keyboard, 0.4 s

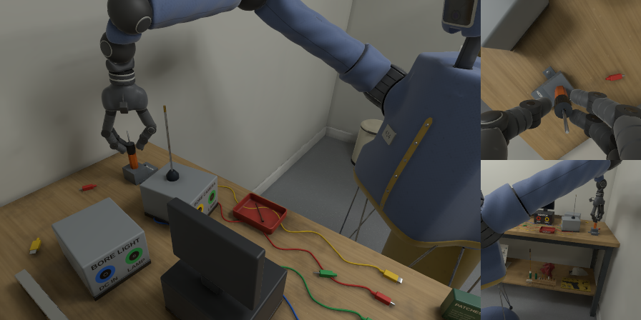R -295 427 720, -6 100 0, -97 -6 -22, 23, tips 0 -24 176, 15 22 178, -15 23 178. Base. Camera 552, 2 55 84, 100 -3 0

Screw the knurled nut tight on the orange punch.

> a2 f1 w2 q43
